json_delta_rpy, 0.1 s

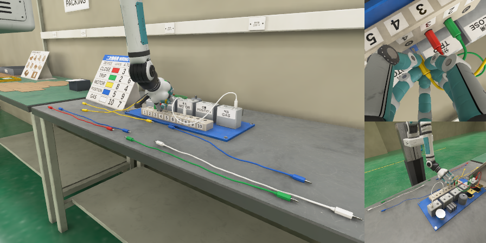R 689 -22 92, 80 25 -55, 53 13 83, 14, tips 0 -22 144, 12 -5 146, 8 9 145, -7 8 145, -9 -4 146. Camera -80 -672 302, 77 57 -29, 59 -80 2

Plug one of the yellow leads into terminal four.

{"arm": {"position": {"x": -0.2, "y": -0.1, "z": -3.1}}}
